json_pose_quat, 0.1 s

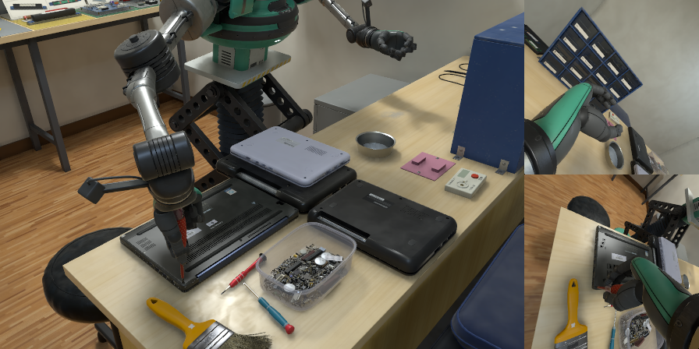R 323 -670 85, 22 -5 -97, -74 64 -20, 9, tips 15 33 124, 24 59 125, 6 57 125, -10 44 56, -22 42 50. L 363 212 207, 37 -93 -2, -93 -36 -3, 42, tips 15 -18 124, 23 -75 126, 6 -75 125, -10 -40 66, -21 -39 60. Base. Camera 765 -1092 584, -47 72 -51, 84 54 -2
{"right": {"position": [0.323, -0.670, 0.085], "rotation": [0.091, -0.418, 0.901, -0.070], "gripper": 0.009, "thumb": [0.015, 0.033, 0.124], "index": [0.024, 0.059, 0.125], "middle": [0.006, 0.057, 0.125], "ring": [-0.010, 0.044, 0.056], "little": [-0.022, 0.042, 0.050]}, "left": {"position": [0.363, 0.212, 0.207], "rotation": [0.385, 0.583, -0.412, 0.585], "gripper": 0.042, "thumb": [0.015, -0.018, 0.124], "index": [0.023, -0.075, 0.126], "middle": [0.006, -0.075, 0.125], "ring": [-0.010, -0.040, 0.066], "little": [-0.021, -0.039, 0.060]}, "base": [0.000, 0.000, 0.000]}

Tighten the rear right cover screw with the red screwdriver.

{"right": {"position": [0.324, -0.672, 0.081], "rotation": [0.091, -0.374, 0.920, -0.071], "gripper": 0.001, "thumb": [0.016, 0.055, 0.116], "index": [0.022, 0.049, 0.122], "middle": [0.006, 0.050, 0.122], "little": [-0.021, 0.042, 0.050]}, "left": {"position": [0.363, 0.211, 0.207], "rotation": [0.385, 0.584, -0.412, 0.584], "thumb": [0.015, -0.018, 0.125], "ring": [-0.010, -0.041, 0.066]}}
